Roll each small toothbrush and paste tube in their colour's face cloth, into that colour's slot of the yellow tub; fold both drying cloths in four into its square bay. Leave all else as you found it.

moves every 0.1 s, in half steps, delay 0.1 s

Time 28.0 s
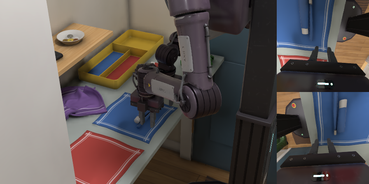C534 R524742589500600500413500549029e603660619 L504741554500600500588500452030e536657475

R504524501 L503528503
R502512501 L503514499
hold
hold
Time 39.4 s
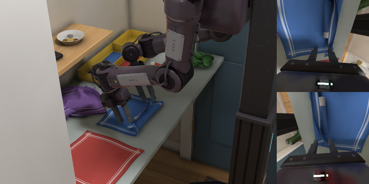C534 R506743599528595485417532546035e576663599 L483744565530594483582465454035e526663515

R469506520515500528500 L477504512515500526500
R467504519513500527500 L477504514515500526500
R469504518512500523500 L477504514515500526500
R472502516510500516500 L477504512512500521500
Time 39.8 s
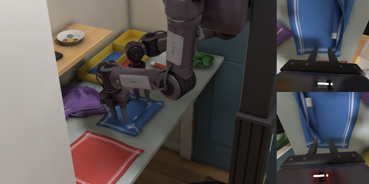C534 R498745603508600495413510548035e580664606 L478745568511599493587487452035e525664505

R479502512507500513500e498500512 L482502511510500516500
R487502509503500509500 L487500509507500511500
R494500505 L495500503505500506500
hold
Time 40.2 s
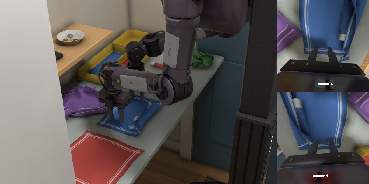C534 R494746606500600499413501549035e580664608 L474745570501600500587499451035e523664501

hold
L502498501
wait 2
R508492500 L505484497501500503515
R515484500 L512470495503500505500
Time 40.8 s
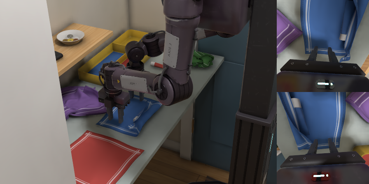C534 R494745606500600499413500549035e581664608 L474745570500600501587500451035e523664500

R518480501 L527468487504500508500
R518480501 L539472483505500510500
R516482501 L548482481505500510500
R516482501 L550492480505500510500
